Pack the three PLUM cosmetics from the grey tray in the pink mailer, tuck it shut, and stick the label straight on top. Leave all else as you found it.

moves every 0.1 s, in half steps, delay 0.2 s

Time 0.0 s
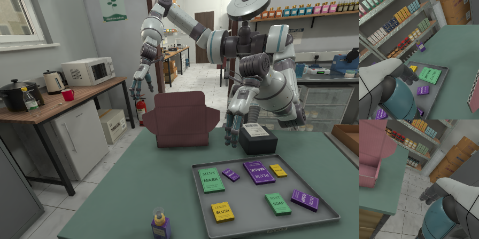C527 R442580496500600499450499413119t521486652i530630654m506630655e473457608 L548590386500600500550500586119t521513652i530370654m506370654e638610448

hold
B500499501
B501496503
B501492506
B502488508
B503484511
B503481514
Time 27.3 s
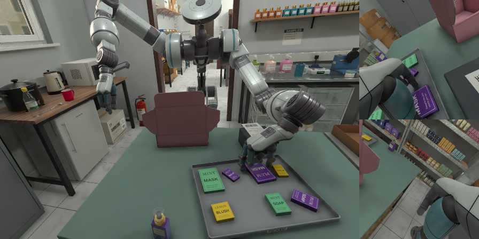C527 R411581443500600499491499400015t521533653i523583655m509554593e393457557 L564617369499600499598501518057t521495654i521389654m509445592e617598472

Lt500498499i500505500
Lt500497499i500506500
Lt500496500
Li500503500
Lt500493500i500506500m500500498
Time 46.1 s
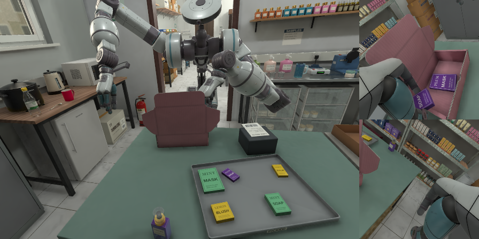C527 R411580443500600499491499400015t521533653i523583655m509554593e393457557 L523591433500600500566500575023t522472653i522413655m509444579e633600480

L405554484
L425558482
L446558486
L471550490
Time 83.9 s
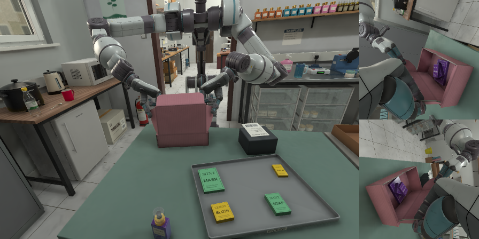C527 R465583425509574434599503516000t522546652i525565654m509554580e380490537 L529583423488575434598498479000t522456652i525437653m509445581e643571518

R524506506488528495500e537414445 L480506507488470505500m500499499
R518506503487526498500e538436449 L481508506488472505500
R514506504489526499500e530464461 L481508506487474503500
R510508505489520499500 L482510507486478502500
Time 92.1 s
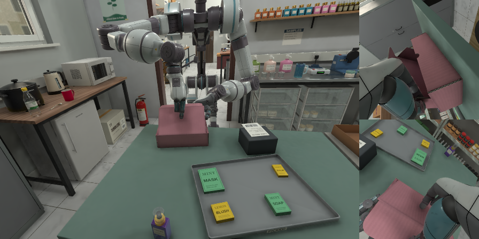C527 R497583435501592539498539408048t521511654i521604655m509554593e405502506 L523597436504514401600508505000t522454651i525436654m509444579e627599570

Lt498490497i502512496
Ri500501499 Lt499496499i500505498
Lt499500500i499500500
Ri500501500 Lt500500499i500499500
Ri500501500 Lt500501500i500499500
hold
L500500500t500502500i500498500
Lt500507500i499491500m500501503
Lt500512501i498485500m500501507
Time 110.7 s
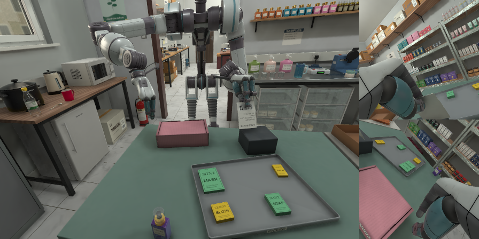C527 R462584426498600507532507406005t521540653i524576655m508555593e383496532 L565575418504576435470563572000t522452652i525436655m509444578e613601560

L407502514494504500500t501495499e487494472
L408502512493504501500i501508497e495490463
L407504514494504502500e486492465
L408502512494504500500e491490455
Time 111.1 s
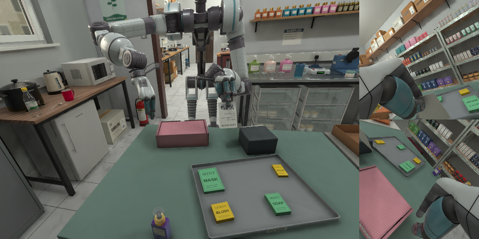C527 R462584426498600507532507406005t521540653i524576655m508555593e383496532 L548575420503574432472565570000t522451652i525435655m509444578e609601555

L407502514494506500500e493484446
L408502512494504500500t501495498e489484447
L408504512496504501500t501493498i502511497e463492466
L407504514496504501500t501495498i502509497e443502485
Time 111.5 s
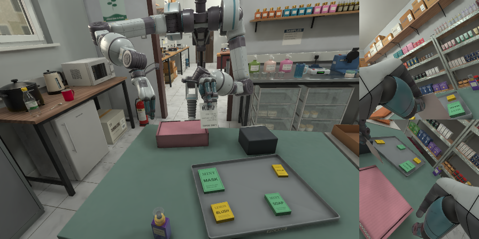C527 R462584426498600507532507406005t521540653i524576655m508555593e383496532 L526576423501570428474569567000t522451652i525435655m509444578e607598546

L408506515496504501500t501496499i501508497e435504495
L411506512t501494498e435502495
L420510510t501492498i500504499e439498496
L447522511500502500500
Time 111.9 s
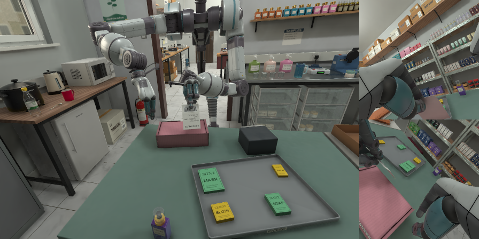C527 R462584426498600507532507406005t521540653i524576655m508555593e383496532 L507577425499567426475572565000t522454653i525438654m509444578e596598541

L476530512497502500500
L494534515496500501500t501492498i501506498
L500534518496500501500t501494498i501506498
L500532518494500500500
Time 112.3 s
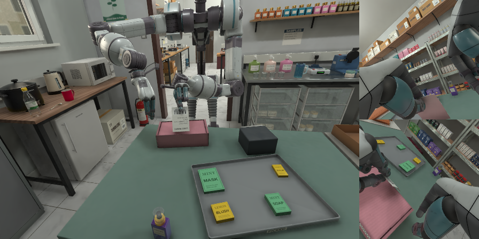C527 R462584426498600507532507406005t521540653i524576655m508555593e383496532 L497580427499567425476572565000t522452653i525437655m509444578e588598542

L500532521494500500500t501493498
L501532523494500500500i501505498
L502530524494500500500e519506516
L502530524493500501500
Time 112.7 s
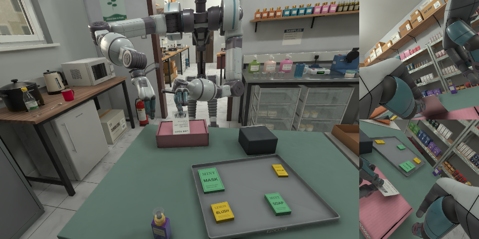C527 R462584426498600507532507406005t521540653i524576655m508555593e383496532 L497587431499564423475575562000t521453653i525437654m509444578e590600546

L501530526493500501500i500503499
L498526523493500501500
L499520517494500500500
L501512510
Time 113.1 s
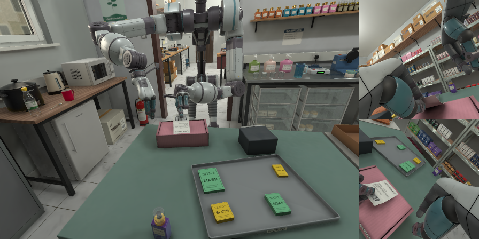C527 R462584426498600507532507406005t521540653i524576655m508555593e383496532 L497594437499559419475578558000t521453653i525438654m509444578e593601550

hold
hold
hold
R509502498501496502500
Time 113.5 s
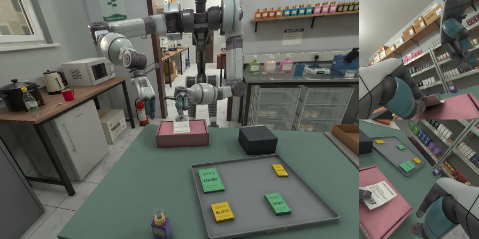C527 R462584426498600507532507406005t521540653i524576655m508555593e383496532 L497596439499558418475579556000t521453653i525438654m509444578e594601552

R520504496501494502500
R539506490501490502500
R554508486504486502500
R570510483505480503500
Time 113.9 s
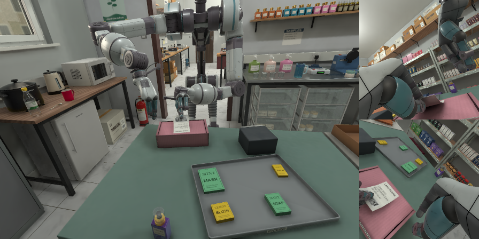C527 R465584426497600507535508407005t521540653i524576655m508555593e384496530 L497596439499558418475579556000t521453653i525438654m509444578e594601552

R578514481505478503500e545502438
R583514480505476503500e551502436
R581514481505476503500e553506439
R571520485505478503500e550510447
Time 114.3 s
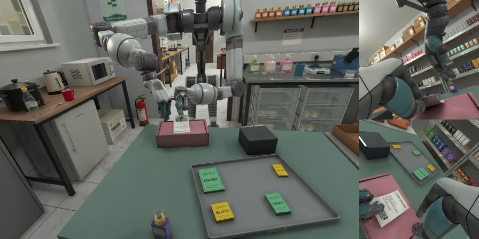C527 R479587422494599510547512413005t521540653i524576655m508555593e392497520 L497596439499558418475579556000t521453653i525438654m509444578e594601552

R558534491504478502500e545516457
R531542497504482502500 Lt502491498
R511538501503488500500
R500534506503494500500
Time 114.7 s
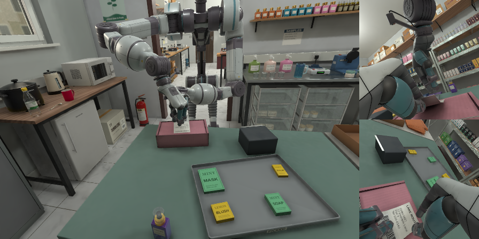C527 R493592420489599512561516422005t521540653i524576655m508555593e402500508 L497596439499558418475579556000t521453653i525438654m509444578e594602552

R498522504500496500500
R498512501
R501512502
R501510502
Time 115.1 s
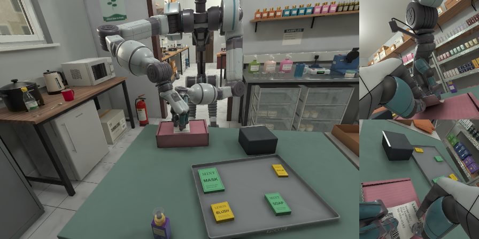C527 R493598420488598513564518426005t521540653i524576655m508555593e405503507 L497596439499558418475579556000t521453653i525437655m509444578e594601552

hold
hold
R498506501 L499498498t501496499i500502500
R498508501i499502501 L500496497503500500500t500501500i500499500
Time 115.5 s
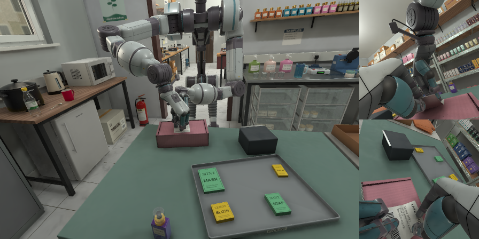C527 R493599420489599513564517425004t521540653i524575654m508555593e405504507 L497596439499558418475579556000t522453653i525437655m509444578e594601552

Ri499503501 L502494496508500501500
L502494496510500499500
Ri499504501 L502494496510500499500t500501500i500499500
Ri499505501 L502494496513500500500t500502500i500499501
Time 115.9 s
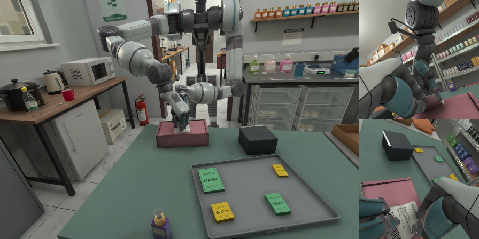C527 R493599420489599512565517425004t521540653i524574654m508555593e405504507 L497595439499561421475577559000t522454653i525435655m509444578e593601552

L502494496514500501500t499505500i499495501m500500501
L502494496516500500500t499509499i499490500m500501506
Ri499506501 L502494496516500500500t499513499i498488500m500500507
L502492496513500500500t499515499i498488500m500500507e492498491
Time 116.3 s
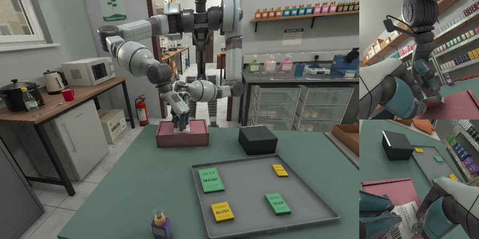C527 R493599420489599512565517425004t521540653i524575654m508555593e405504507 L498595438499568426475571566000t522458654i525432655m509444579e592601552

R498508501 L501494502513500500500t499513499m500499505
Ri499507502 L498496504510500499500m500502506
Ri499508502 L498496507508500501500
Ri498510503 Lt499502500m499501504
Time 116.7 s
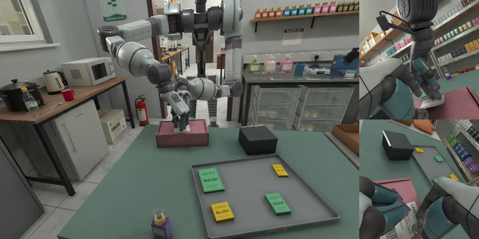C527 R494599420489599513565517426003t521540653i524573654m508555593e405504507 L498595437499575433476564572021t521473653i523419655m509444588e590601551

L498494507503500500500t499501500
Ri498511503 Lt499500500
Lt500499500
Ri498512502 Lt500498500
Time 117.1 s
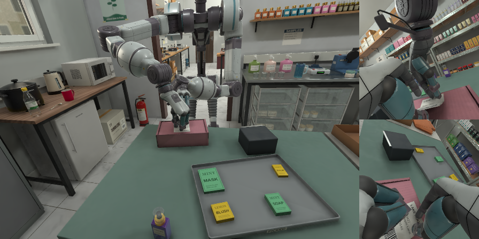C527 R493599420489599513565517426003t521540653i524573654m508555593e405504507 L498595438499576435475562574021t521474652i523419655m508446593e589601551

Ri498512502 Lt500495501
Ri498512502 Lt500494501
Ri498513502 L500504494t500495500
L500504494t500496500
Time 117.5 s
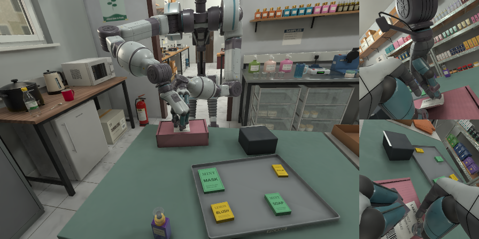C527 R493599421489599513565517426004t521540653i524574655m508555593e405504507 L498594439499576436475562574018t521471653i523419655m508446593e588601551

Ri497513502 Lt500497500
Ri497513502
Ri497513502
hold
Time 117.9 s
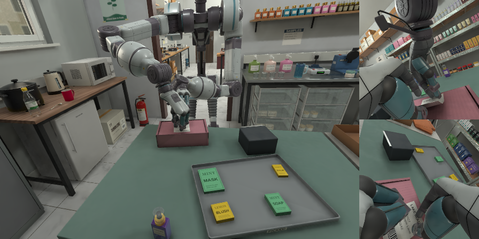C527 R493599420489599513565517426004t521540653i524575655m508555593e405504507 L498594438499577436475562574014t521466653i523419655m508446593e588601551

Ri497513502
L500502500
L500502503
L501502504
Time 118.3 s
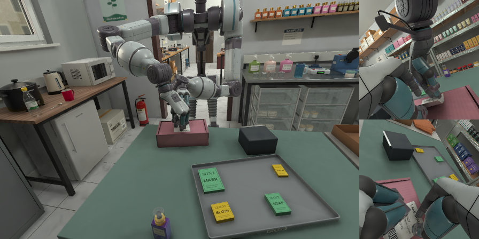C527 R493599420489599513565517426005t521540653i524576655m508555593e405504507 L498594438499576436475562574013t521465653i523419655m508446593e588601551

Ri497513502 L500500506
L499500508
L499502511
L500502513
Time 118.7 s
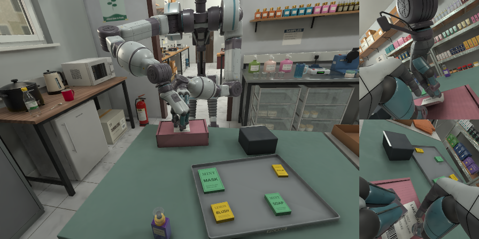C527 R493599420489599513565517426005t521540653i524576655m508555593e405504507 L498594440499576436475562574013t521465653i523419655m508446593e589602552

L501502510
hold
hold
hold
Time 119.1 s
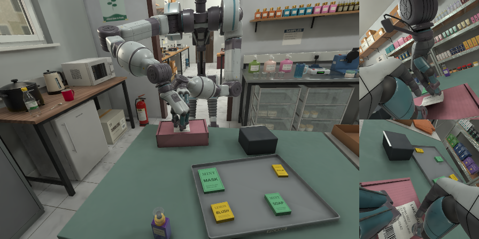C527 R493599420489599513565517426005t521540653i524577655m508555593e405504507 L498595443499576436476562574013t521465653i523419655m508446593e589602554

L499498508
L501494520t500501500i500499499
Ri497513503 L505490530t500504500i500496499e512504514
L511488535t500508500i499492500e519504516
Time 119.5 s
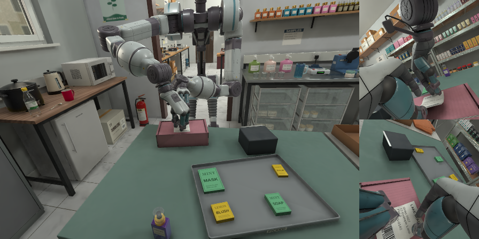C527 R493599420489599513565517426005t521540653i524576655m508555593e405504507 L498594444499576436476562574013t521465653i523419655m508446593e589602554

R498502501 L533480535t500510500i498490500
R500496506i498513502 L557474530t500508500i499492500
R501492517i498511501 L577466526
R500494528i499505500e488488510 L587464529e575498523
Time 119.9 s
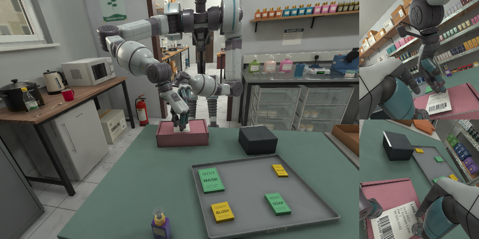C527 R493598421489599513565517426007t521540653i523581657m508555593e404504507 L503590452499576436476562574026t521474653i522410655m508446593e593603558

R498500535i500497499 L587462531e578494521
R499506533i501490498 L581464531e571492521
R500514521i501490498 L561474522
R499516508 L539486512
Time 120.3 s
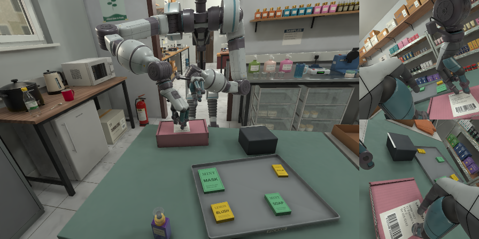C527 R493597426488599513564517426010t521540653i522587657m508555593e402502509 L518583457498576436476562574030t521477653i522407655m508446593e607603563

R500514500 L518494503
R499510498i500499500
hold
R497506503
